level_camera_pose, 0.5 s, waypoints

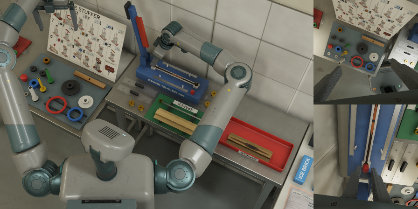R -31 1521 1196, -29 94 16, -50 0 -87, 26. L -417 1255 1168, 0 100 0, 100 0 1, 128. Base. Camera 2447, -1 85 53, 100 2 0
R492880549471594516450500413026 L396814542500600500600500501128 B500500500

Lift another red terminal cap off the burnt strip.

R492884549471594517450500413026
